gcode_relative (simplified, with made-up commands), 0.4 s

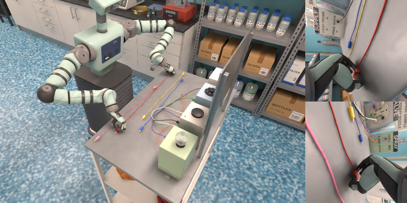R 456 -384 1, 5 -50 -87, 100 9 0, 3, tips 14 27 91, 15 50 92, 5 37 62. L 431 263 0, -3 50 -86, -100 -6 0, 4, tips 14 -27 90, 15 -51 91, 6 -37 62. Base. Camera 978 -855 864, -39 62 -68, 84 55 1

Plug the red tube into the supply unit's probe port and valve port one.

T1 G91 G1 X0.0 Y0.0 Z0.0 A0.0 B0.0 C0.0 S0.0
T1 M100 (thumb) 1.8 8.4 -5.2
T1 M100 (index) 2.0 -6.9 -5.1
T1 M100 (middle) 0.0 0.4 -2.4
T2 G91 G1 X0.0 Y0.0 Z0.0 A0.0 B0.0 C0.0 S0.0
T2 M100 (thumb) 1.3 -11.6 -5.3
T2 M100 (index) 2.0 9.8 -6.0
T2 M100 (middle) 0.0 0.0 -3.1
